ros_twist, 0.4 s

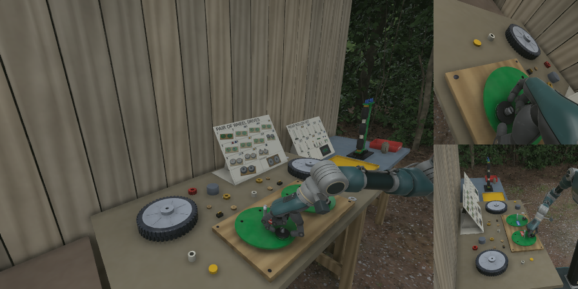R 387 -8 42, 0 0 -100, 86 52 0, 27, tips 16 18 107, 17 75 108, 6 45 62, -10 42 56, -22 42 51. Base. Camera 75 439 501, 77 -56 -31, -60 -80 -5

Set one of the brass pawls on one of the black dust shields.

twist: {linear: {x: 0.000, y: 0.000, z: 0.022}, angular: {x: 0.00, y: 0.00, z: 0.00}}
gripper: {position: 0.031}
thumb: {thumb_x: -0.001, thumb_y: -0.002, thumb_z: 0.003}
index: {index_x: -0.003, index_y: 0.009, index_z: 0.000}
middle: {middle_x: 0.000, middle_y: -0.005, middle_z: 0.026}
ring: {ring_x: 0.001, ring_y: -0.004, ring_z: 0.017}
little: {little_x: -0.002, little_y: -0.004, little_z: 0.015}
cmd_vel: {linear: {x: 0.000, y: 0.000}, angular: {z: 0.000}}
